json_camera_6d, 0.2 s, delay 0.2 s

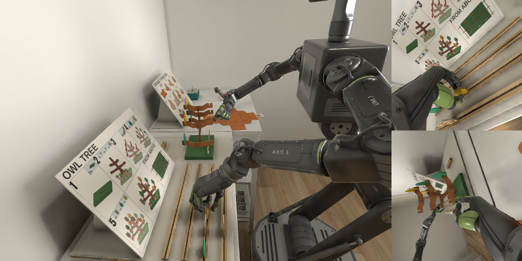R 147 -93 1135, 8 13 -99, -62 78 5, 0, tips 33 78 95, 29 110 121, 5 40 64, -10 37 59, -22 37 55. L 34 229 670, 0 93 37, 99 5 -12, 20, tips 15 -29 124, 24 -64 125, 6 -64 126, -10 -41 66, -21 -39 60. Base. Camera 554, -7 -89 -44
{"right": {"position": [0.147, -0.093, 1.135], "rotation": [-0.777, -0.613, -0.143, -0.624, 0.779, 0.051], "gripper": 0.000, "thumb": [0.033, 0.078, 0.095], "index": [0.029, 0.110, 0.121], "middle": [0.005, 0.040, 0.064], "ring": [-0.010, 0.037, 0.059], "little": [-0.022, 0.037, 0.055]}, "left": {"position": [0.034, 0.229, 0.670], "rotation": [0.128, -0.371, 0.920, 0.992, 0.045, -0.120], "gripper": 0.020, "thumb": [0.015, -0.029, 0.124], "index": [0.024, -0.064, 0.125], "middle": [0.006, -0.064, 0.126], "ring": [-0.010, -0.041, 0.066], "little": [-0.021, -0.039, 0.060]}, "base": [0.000, 0.000, 0.000]}

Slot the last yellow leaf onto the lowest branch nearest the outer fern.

{"right": {"position": [0.147, -0.093, 1.135], "rotation": [-0.777, -0.613, -0.143, -0.624, 0.780, 0.051], "gripper": 0.000, "thumb": [0.033, 0.078, 0.094], "index": [0.029, 0.109, 0.122], "middle": [0.005, 0.040, 0.064], "ring": [-0.010, 0.037, 0.059], "little": [-0.022, 0.037, 0.055]}, "left": {"position": [0.035, 0.230, 0.671], "rotation": [0.128, -0.370, 0.920, 0.992, 0.046, -0.120], "gripper": 0.009, "thumb": [0.015, -0.034, 0.124], "index": [0.024, -0.059, 0.125], "middle": [0.006, -0.058, 0.126], "ring": [-0.010, -0.041, 0.066], "little": [-0.021, -0.039, 0.060]}, "base": [0.000, 0.000, 0.000]}
